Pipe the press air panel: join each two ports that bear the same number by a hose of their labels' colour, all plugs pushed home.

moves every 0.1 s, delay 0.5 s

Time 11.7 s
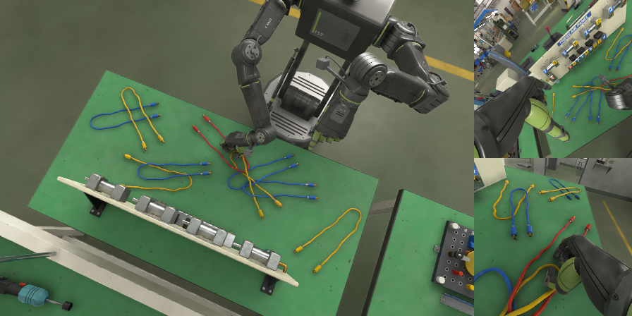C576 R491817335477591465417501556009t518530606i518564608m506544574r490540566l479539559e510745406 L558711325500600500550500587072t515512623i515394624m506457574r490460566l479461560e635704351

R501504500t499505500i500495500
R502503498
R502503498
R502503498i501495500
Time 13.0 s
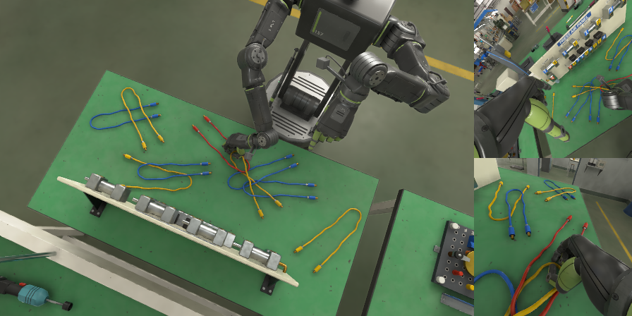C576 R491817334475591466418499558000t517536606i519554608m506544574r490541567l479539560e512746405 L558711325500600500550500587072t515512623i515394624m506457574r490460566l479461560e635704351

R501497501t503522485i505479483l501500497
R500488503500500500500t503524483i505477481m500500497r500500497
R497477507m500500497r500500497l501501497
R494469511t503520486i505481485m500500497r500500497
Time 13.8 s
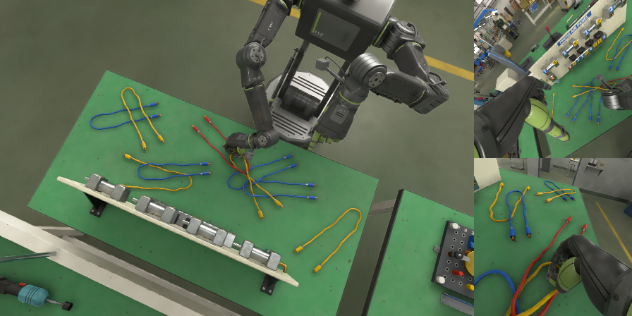C576 R491813335475591466418499558000t518538606i519552608m507544570r490541563l479539556e510742406 L558711324500600500550500587072t515512623i515394624m506457574r490460566l479461560e635704351

R491464516494501503500t502516490i503485489m500500497l500501498
R493462513494500503500t502513493i503488492r500501498
R495461510494501503500t502515491i503486490m500501498r499501498l500501499
R496461508494502503500t502517489i504484488l500501499
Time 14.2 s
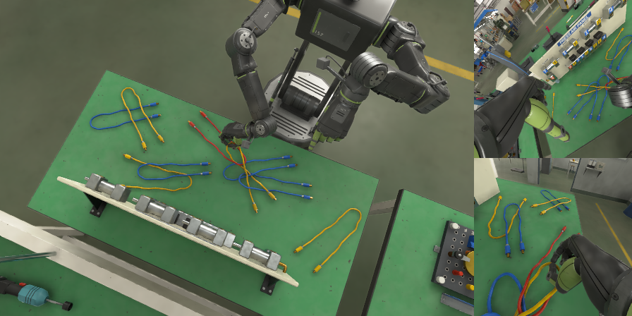C576 R486799342474589463418500557000t518537606i519552608m507544566r490541559l479540554e500731413 L558711325500600500550500587072t515512623i515394624m506457574r490460566l479461560e636704351

R497461506494502504500t502520487i504482486r499501499
R498460505493502504500t503522485i505480484
R498460504493502503500t503524483i505478482
R498460504494503503500t504525482i506477481
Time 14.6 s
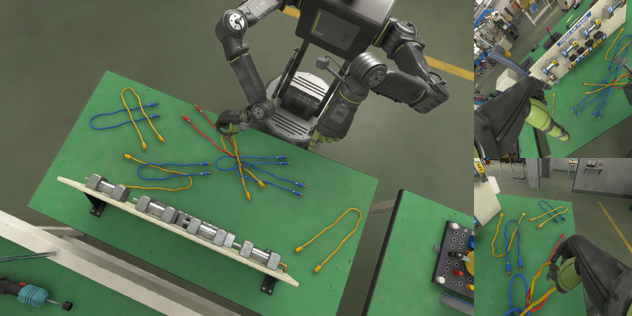C576 R483783347470584455419502558000t518537607i519552608m507544563r490542557l479541551e493721421 L558711325500600500550500587072t515512623i515394624m506457574r490460566l479461560e635704351

R497463503494503503500
R497467501494502502500i506477480
R496474501496501502500
R497483501497501502500
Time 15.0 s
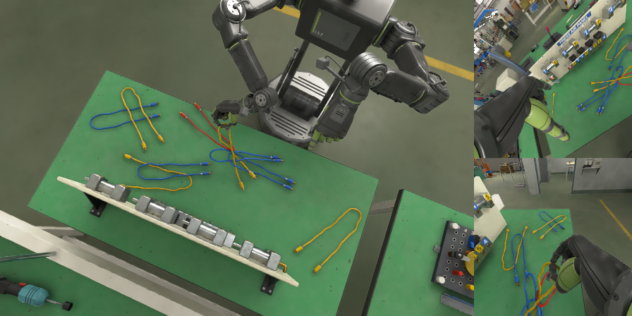C576 R481765349464578448420504560000t518538607i519552608m507545563r490542556l478542551e492713426 L558711325500600500550500587072t515512623i515394624m506457574r490460566l479461560e635704351

R499492501
hold
hold
hold
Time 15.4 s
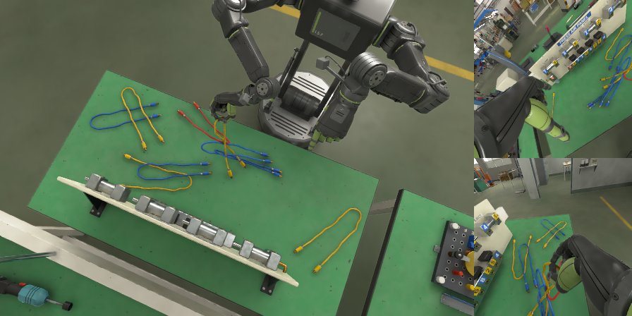C576 R480751349460572444422506562000t518538607i519551609m507545562r490542556l478542551e492707429 L558711325500600500550500587072t515512623i515394624m506457574r490460566l479461560e635704351

hold
hold
R501499501
hold
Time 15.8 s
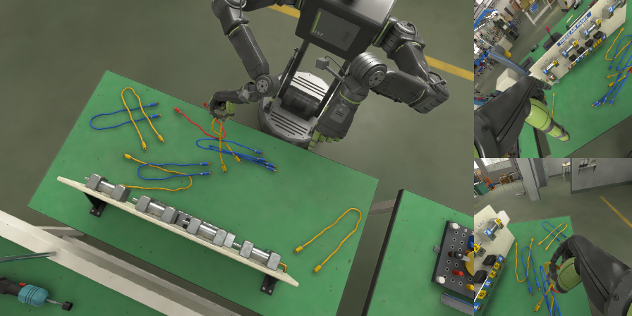C576 R479750349459571443422506563000t518538607i519551609m507545562r490542556l478542551e492706430 L558711325500600500550500587072t515512623i515394624m506457574r490460566l479461560e635704351

hold
hold
hold
hold
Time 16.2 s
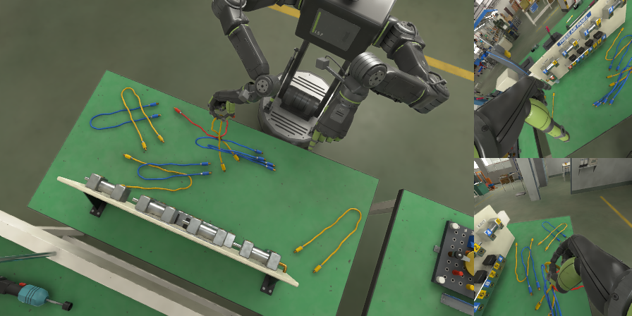C576 R479750349459571443422506563000t518538607i519551609m507545562r490542556l478542551e492706430 L558711325500600500550500587072t515512623i515394624m506457574r490460566l479461560e635704351

hold
hold
hold
hold
